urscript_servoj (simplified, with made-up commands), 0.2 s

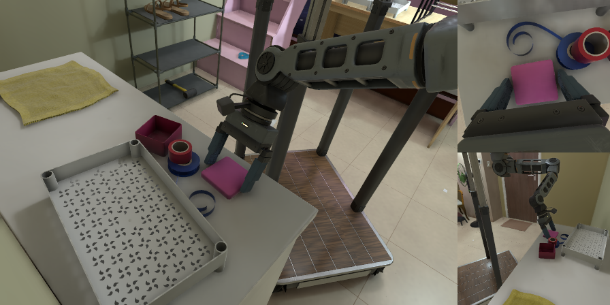R joints 36 94 118 113 -51 -68 73, 415 -544 20, 27 -40 -88, -84 -55 -1, 94. Torso joints 319. Camera 828 -677 456, -72 22 -66, 21 97 10
servoj([0.6356, 1.6379, 2.0682, 1.9748, -0.8849, -1.1876, 1.2748])
rq_move(1)
set_torso([0.319])

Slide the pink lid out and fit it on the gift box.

servoj([0.6366, 1.6379, 2.0670, 1.9722, -0.8875, -1.1867, 1.2771])
rq_move(12)
